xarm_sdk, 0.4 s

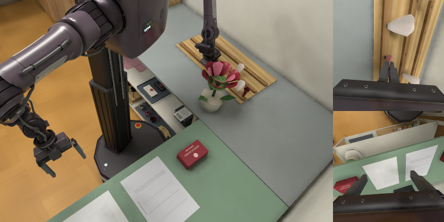R 70 -449 959, 42 0 -91, 42 89 19, 110. L 264 485 834, 19 48 -85, 32 79 52, 3. Base. Camera 510 -612 1822, -25 54 -81, 85 52 8
right.set_servo_cartesian([70.4, -449.5, 959.1, 168.0, 21.9, 150.0])
right.set_gripper_position(850)
left.set_servo_cartesian([264.3, 484.7, 834.4, 148.8, 0.0, 158.4])
left.set_gripper_position(23)
base.move(0.0, 0.0, 0.0)

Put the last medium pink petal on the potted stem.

right.set_servo_cartesian([70.3, -449.8, 959.0, 168.1, 21.9, 150.0])
left.set_servo_cartesian([264.0, 484.1, 856.8, 148.7, 0.0, 158.4])
left.set_gripper_position(2)
